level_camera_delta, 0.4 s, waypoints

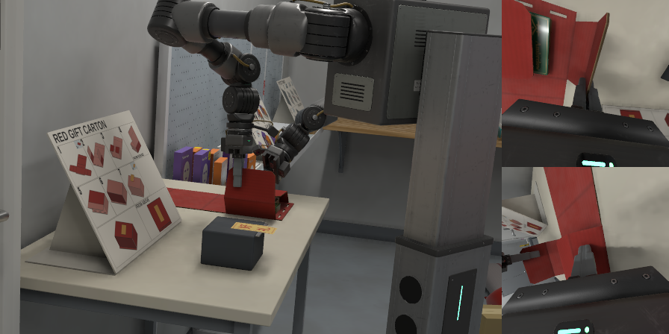R 50 469 2056, -49 62 -62, 14 75 64, 0. L -3 411 1854, 4 99 -14, -22 -13 -97, 2. Base. Camera 506, 1 20 98, 100 -7 0

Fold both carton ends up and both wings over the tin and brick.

R505482524509501499501 L500502500501500500498 B500500500
